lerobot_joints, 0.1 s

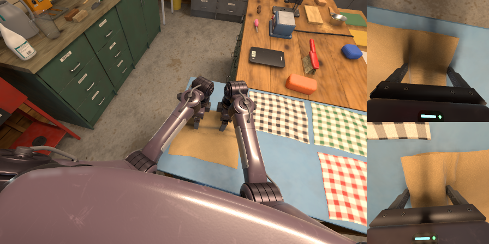R joints 22 -8 -16 79 -4 -102 -71, 541 -63 900, 0 0 -100, -100 -5 0, 96. L joints 20 -7 -19 82 -2 -102 -65, 525 56 898, 0 0 -100, 100 5 0, 103. Torso joints 822. Base. Camera 122 18 1518, 50 14 -86, 27 -96 0
{"right_j1.pos": 22.1, "right_j2.pos": -7.8, "right_j3.pos": -16.4, "right_j4.pos": 78.6, "right_j5.pos": -4.1, "right_j6.pos": -101.7, "right_j7.pos": -70.9, "right_grip.pos": 87, "left_j1.pos": 19.6, "left_j2.pos": -7.2, "left_j3.pos": -19.1, "left_j4.pos": 81.9, "left_j5.pos": -1.7, "left_j6.pos": -102.3, "left_j7.pos": -64.9, "left_grip.pos": 93, "t1.pos": 822.2, "forward.pos": 0.0, "left.pos": 0.0, "turn_left.pos": 0.0}

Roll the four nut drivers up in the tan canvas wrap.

{"right_j1.pos": 22.2, "right_j2.pos": -7.8, "right_j3.pos": -16.3, "right_j4.pos": 78.6, "right_j5.pos": -4.1, "right_j6.pos": -101.7, "right_j7.pos": -70.9, "right_grip.pos": 92, "left_j1.pos": 19.6, "left_j2.pos": -7.3, "left_j3.pos": -19.1, "left_j4.pos": 81.7, "left_j5.pos": -1.7, "left_j6.pos": -102.2, "left_j7.pos": -64.9, "left_grip.pos": 91, "t1.pos": 822.2, "forward.pos": 0.0, "left.pos": 0.0, "turn_left.pos": 0.0}
